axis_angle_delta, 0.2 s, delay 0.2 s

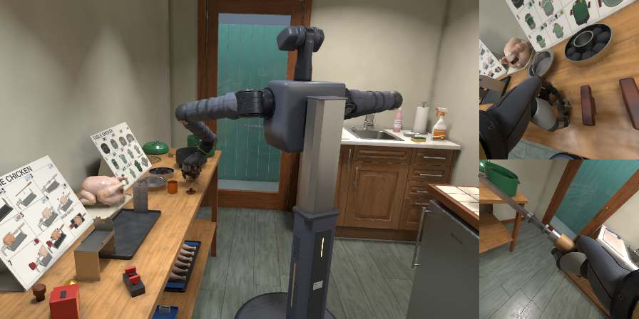R 476 -387 193, 21 13 -97, 97 -12 19, 0, tips 41 77 94, 20 40 66, 7 38 66, -10 34 61, -20 33 60. L 546 307 32, -1 0 -100, -5 -100 0, 30, tips 15 -16 125, 15 -78 125, 6 -43 74, -10 -40 66, -21 -39 60. Base. Camera -1095 829 613, 86 -42 -27, -43 -90 4

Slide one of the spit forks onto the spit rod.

right position: 0.0 0.0 0.1; rotation: 0.98 -0.21 0.00 0.7; thumb: -0.2 0.5 -0.4; index: 0.1 0.1 -0.4; middle: 0.1 0.2 -0.3; ring: -0.1 0.2 -0.5; little: 0.1 0.1 -0.4
left position: 0.0 0.1 -1.4; rotation: -0.93 -0.38 -0.01 0.1; gripper: 3.0; thumb: 0.0 0.0 0.0; index: 0.0 0.0 0.0; middle: 0.0 0.0 0.0; ring: 0.0 0.0 0.1; little: 0.0 0.0 0.0
base: 0.0 0.0 0.0
